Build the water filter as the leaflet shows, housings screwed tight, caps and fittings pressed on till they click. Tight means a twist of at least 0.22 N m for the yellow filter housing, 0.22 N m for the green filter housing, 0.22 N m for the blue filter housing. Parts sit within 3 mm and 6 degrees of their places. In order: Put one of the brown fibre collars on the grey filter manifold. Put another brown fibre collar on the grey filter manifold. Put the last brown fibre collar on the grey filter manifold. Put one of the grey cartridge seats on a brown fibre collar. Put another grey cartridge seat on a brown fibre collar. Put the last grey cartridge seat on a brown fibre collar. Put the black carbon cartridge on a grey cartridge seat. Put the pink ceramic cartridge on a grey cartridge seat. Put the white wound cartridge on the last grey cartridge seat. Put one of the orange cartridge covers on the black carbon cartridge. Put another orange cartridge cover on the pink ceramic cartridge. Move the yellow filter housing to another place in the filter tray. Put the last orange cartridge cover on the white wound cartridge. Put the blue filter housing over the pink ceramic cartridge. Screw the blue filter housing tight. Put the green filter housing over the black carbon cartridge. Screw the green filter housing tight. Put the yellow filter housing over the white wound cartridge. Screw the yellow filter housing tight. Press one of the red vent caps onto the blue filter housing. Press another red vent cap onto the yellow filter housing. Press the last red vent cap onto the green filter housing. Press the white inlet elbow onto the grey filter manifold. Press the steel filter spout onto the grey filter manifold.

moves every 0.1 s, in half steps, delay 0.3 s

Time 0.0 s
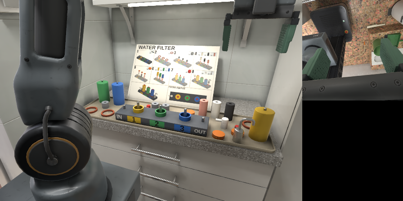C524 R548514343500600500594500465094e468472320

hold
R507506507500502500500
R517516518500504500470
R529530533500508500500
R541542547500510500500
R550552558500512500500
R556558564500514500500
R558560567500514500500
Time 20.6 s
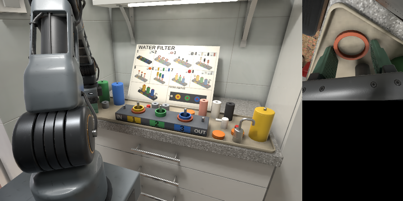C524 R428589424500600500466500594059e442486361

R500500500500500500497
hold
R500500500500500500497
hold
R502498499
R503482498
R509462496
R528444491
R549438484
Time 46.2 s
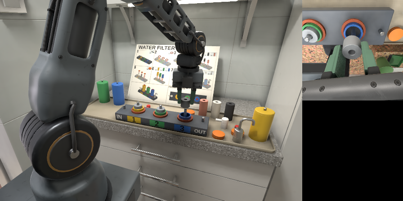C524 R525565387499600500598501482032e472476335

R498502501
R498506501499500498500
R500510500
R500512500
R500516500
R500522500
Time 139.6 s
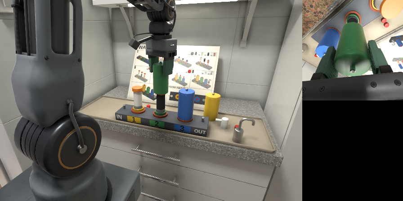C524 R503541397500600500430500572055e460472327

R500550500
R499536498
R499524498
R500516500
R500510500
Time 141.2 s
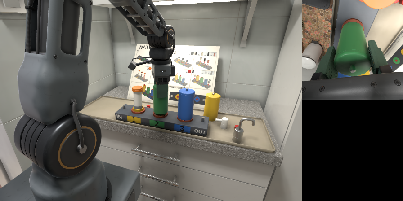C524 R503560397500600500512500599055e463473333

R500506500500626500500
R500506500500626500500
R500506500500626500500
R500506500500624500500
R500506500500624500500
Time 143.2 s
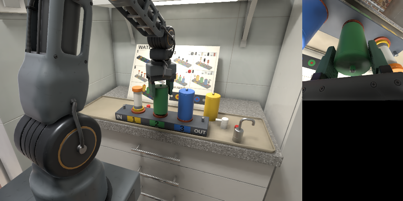C524 R503560397500600500401500489055e463473333

hold
hold
hold
R500498500500492500500
R500500500500452500500
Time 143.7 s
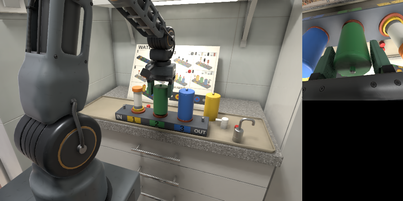C524 R503561397500600500406500533065e463473333

R500500500500406500500
R500500500500382500500
R500500500500376500500
R500500500500376500500
R500500500500378500500
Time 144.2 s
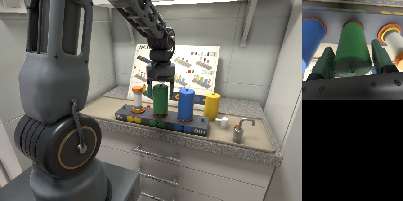C524 R503561397500600500401500489065e463473333

R500500500500378500500
R500500500500378500500
R500500500500376500500
R500500500500378500500
R500500500500378500500
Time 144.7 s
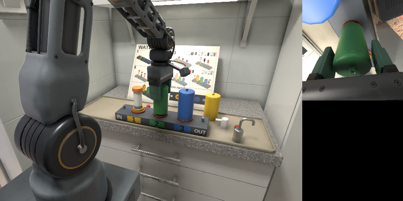C524 R503561397500600500456500410065e463473333

R500500500500376500500
R500500500500376500500
R500500500500378500500
R500500500500378500500
R500500500499378498500
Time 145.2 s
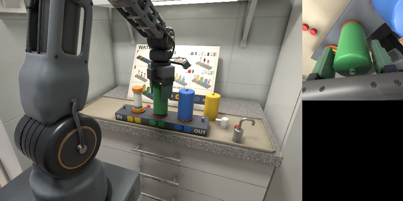C524 R503561397500600500561500421065e463473333

R500500500499376498500
R500500500500376500500
R500500500500376500500
R500500500500378500500
R500500500500376500500
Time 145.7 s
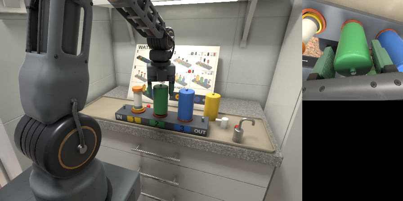C524 R503561397500600500598500519065e463473333

R500500500500378500500
R500500500500378500500
R500500500500378500500
R500500500500376500500
R500500500500384500497
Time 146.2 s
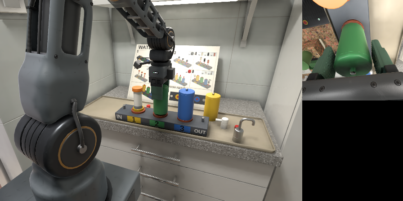C524 R503561397500600500527500596065e463473333

R500500500500424500500
R500500500500466500500
hold
R500500500500498500497
hold
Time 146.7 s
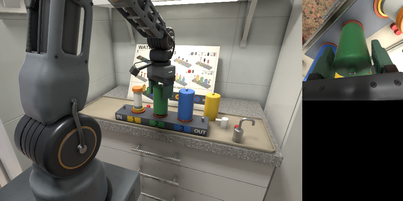C524 R503561397500600500433500574065e463473333

R500500500500500500497
hold
R500498500500500500497
hold
R500500500500500500497
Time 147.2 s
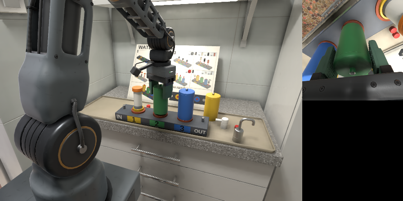C524 R503561397500600500431500573056e463473333

hold
R500500500500510500500
R500500500500550500500
R500500500500594500500
R500500500500618500500
R500500500500624500500
R500500500500624500500
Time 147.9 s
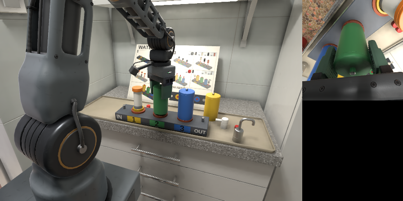C524 R503561397500600500450500587055e463473333

R500500500500626500500
R500500500500626500500
R500500500500624500500
R500500500500624500500
R500500500500624500500
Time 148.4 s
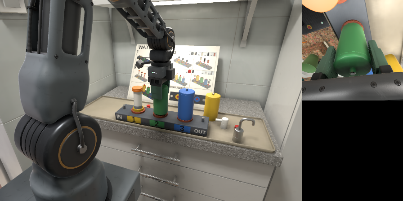C524 R503561397500600500556500583055e463473333

R499500498500624500500
R499500498500624500500
R499500498500624500500
R499500498500624500500
R499500498500624500500
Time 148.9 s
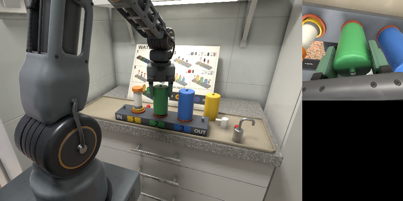C524 R503562397500600500597500475055e463473333

R499500498500624500500
R497500499500624500500
R497500499500624500500
R497500499500624500500
R498500501500624500500
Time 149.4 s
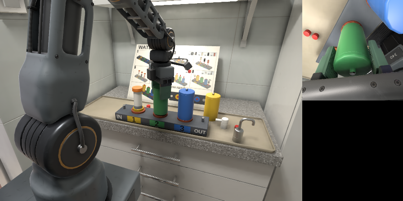C524 R503562397500600500520500402055e463473333

R498500501500624500500
R498500501500624500500
R498500501500624500500
R498500501500624500500
R498500501500624500500
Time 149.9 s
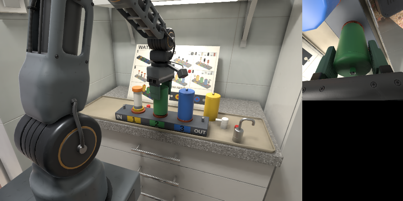C524 R503562397500600500421500439055e463473333

R498500501500616500510
R498500501500576500500
hold
hold
hold
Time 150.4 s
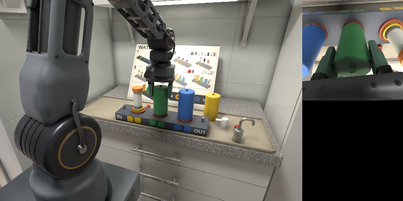C524 R503562397500600500404500529055e463473333

hold
R500500500500492500500
R500500500500452500500
R500500500500406500500
R502500499500382500500
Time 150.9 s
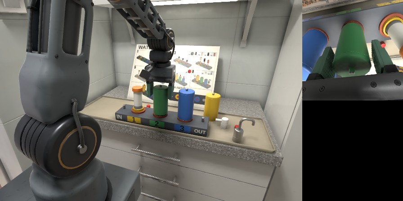C524 R503562397499600500406500534065e463473333

R500498500500376500500
R500498500500376500500
R500500500500376500500
R500500500500378500500
R500500500500378500500
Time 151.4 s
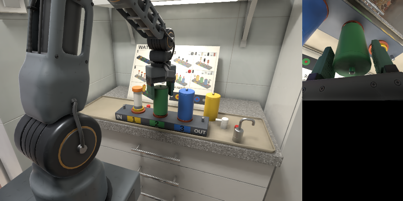C524 R503562397500600500421500439065e463473333

R500500500500376500500
R500500500500376500500
R501500502500378500500
R501500502500378500500
R500500500500376500500
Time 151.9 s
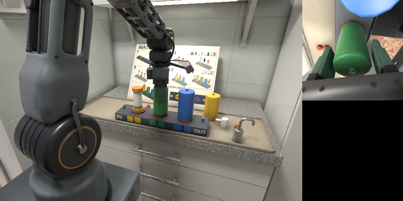C524 R503562397500600500520500402065e463473333

R500500500500376500500
R500500500500376500500
R500500500500378500500
R500500500500378500500
R500500500499376498500
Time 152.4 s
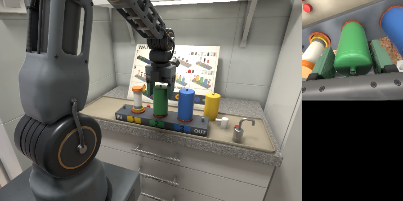C524 R503562397500600500593500464065e463473333

R502500499499376498500
R500500500500378500500
R500500500500378500500
R500500500500376500500
R500500500500376500500
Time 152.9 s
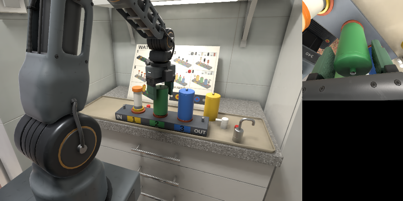C524 R503562397500600500574500567065e463473333

R500500500500376500500
R500500500500376500500
R500500500500384500497
R500500500500424500500
R500500500500466500500
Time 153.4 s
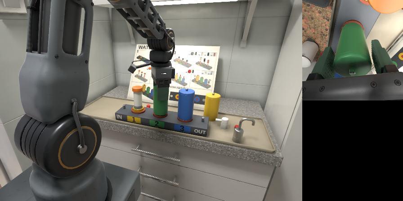C524 R503562397500600500462500592065e463473333

R500500500500490500497
hold
R500500500500502500497
hold
R500498500500500500497
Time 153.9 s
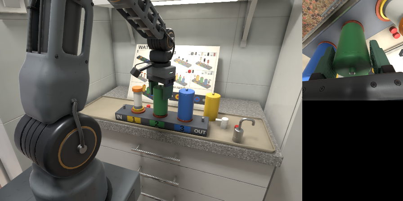C524 R503562397500600500431500573059e463473333

hold
R500498500500500500497
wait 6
R498498501500550500500
R498498501500600500500
R500498500500622500500
R500498500500624500500
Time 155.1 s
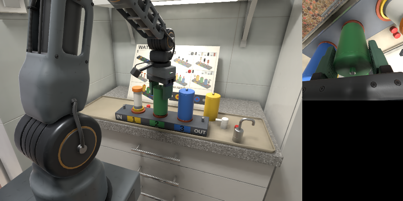C524 R503562397500600500434500575056e463473333

R500498500500626500500
R500498500500624500500
R500498500500624500500
R500498500500624500500
R500498500500624500500
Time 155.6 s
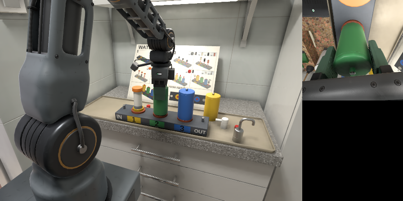C524 R503562397500600500526500597056e463473333

R500498500500624500500
R500498500500624500500
R500498500500624500500
R498498501500624500500
R498498501500624500500
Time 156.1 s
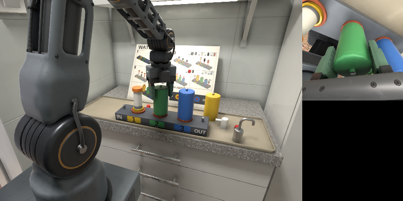C524 R503562397500600500600500508056e464473333

R498498501500624500500
R500498500500624500500
R500498500500624500500
R500498500500624500500
R498498501500624500500
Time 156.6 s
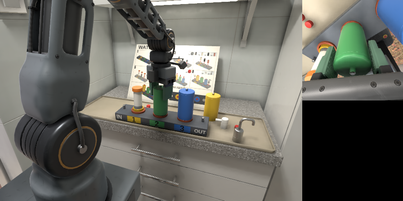C524 R503562397500600500560500420056e464473333

R498498501500624500500
R498498501500624500500
R498498501500624500500
R498498501500624500500
R498498501500624500500
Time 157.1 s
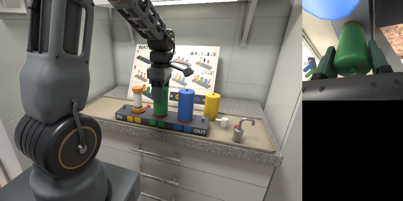C524 R503563397500600500445500417056e464473333

R498498501500624500500
R498498501500616500509
R500498500500574500500
R500498500500530500500
hold
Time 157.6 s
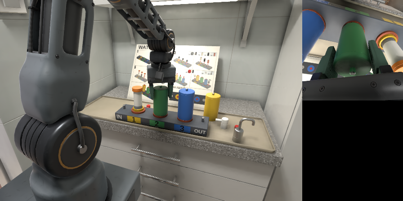C524 R503563397500600500401500513056e464473334

R500500500500492500500
R500500500500458500500
R500500500500422500500
R500500500500402500500
R500500500500398500500
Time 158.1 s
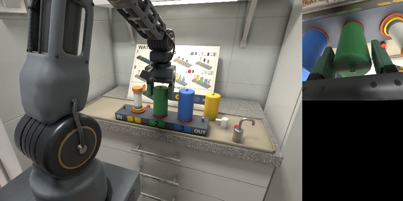C524 R503562397500600500406500533065e464473333

R500500500500396500500
R500500500500396500500
R500500500500398500500
R500500500500398500500
R500500500500398500500
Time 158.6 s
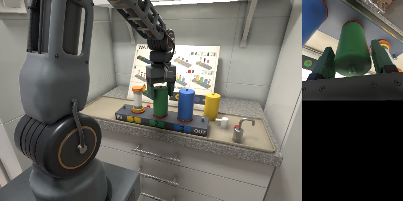C524 R503562397500600500416500445065e464473333

R500500500500404500497
R500500500500438500500
R500498500500476500500
hold
R500500500
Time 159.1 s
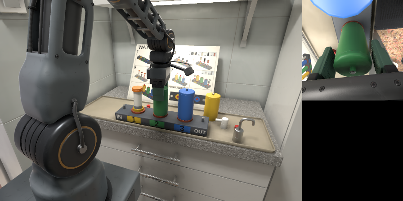C524 R503562397500600500483500402065e464473333

R500500500500502500497
hold
R500500500500500500497
hold
R500500500500500500497
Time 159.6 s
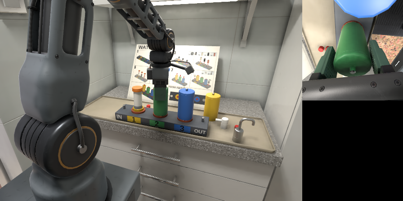C524 R503562397500600500493500400059e463473333

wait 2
R500500500500508500497
R500500500500546500500
R500500500500588500500
R500500500500612500500
R500500500500616500500
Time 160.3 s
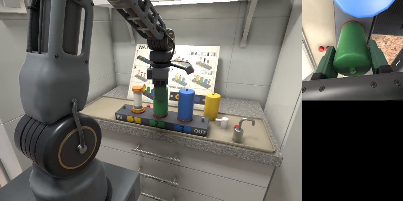C524 R503562397500600500488500401056e463473333

R500500500500616500500
R500500500500614500500
R500500500500610500500
R499500498500604500500
R499500498500582500500
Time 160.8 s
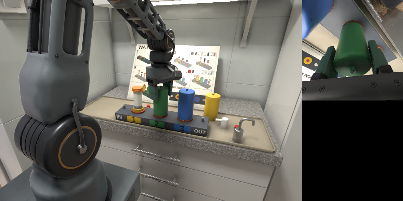C524 R503562397500600500415500448056e464473333

R499500498500558500500
R499500498500534500500
hold
hold
R498500501500502500510
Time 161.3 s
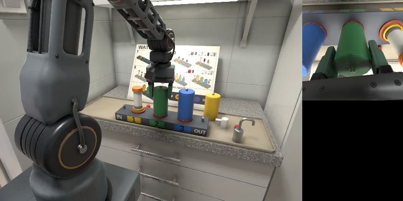C524 R503563397500600500404500527056e464473333

R498500501500502500507
hold
hold
R500500500
hold
R500496500
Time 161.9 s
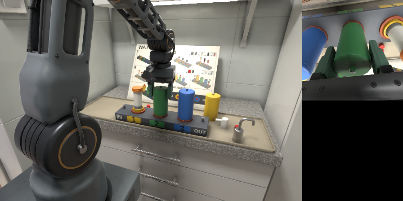C524 R503563397500600500404500529063e464473333

R500478500
R500452500
R504424499500494500500
R510408501500484500505
R527418504500456500500
R542444506500426500500
